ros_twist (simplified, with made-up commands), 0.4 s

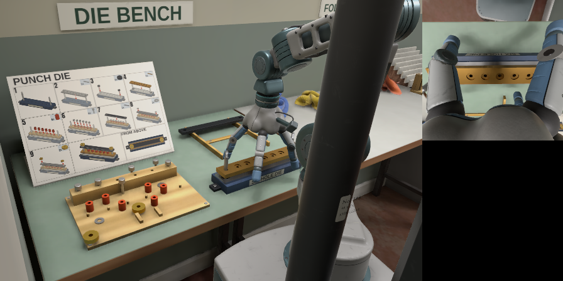R 409 -61 48, -1 0 -100, 59 81 0, 160, tips 0 -93 158, 120 0 141, 0 92 158, -121 0 140. Base. Camera -296 411 514, 81 -37 -44, -40 -92 4

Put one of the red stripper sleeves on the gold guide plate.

twist: {linear: {x: -0.002, y: 0.044, z: 0.057}, angular: {x: 0.00, y: 0.00, z: -0.03}}
gripper: {position: 0.131}
thumb: {thumb_x: 0.000, thumb_y: 0.042, thumb_z: 0.001}
index: {index_x: 0.003, index_y: 0.000, index_z: -0.001}
middle: {middle_x: 0.000, middle_y: -0.042, middle_z: 0.002}
ring: {ring_x: 0.000, ring_y: 0.000, ring_z: 0.000}
cmd_vel: {linear: {x: 0.000, y: 0.000}, angular: {z: 0.000}}
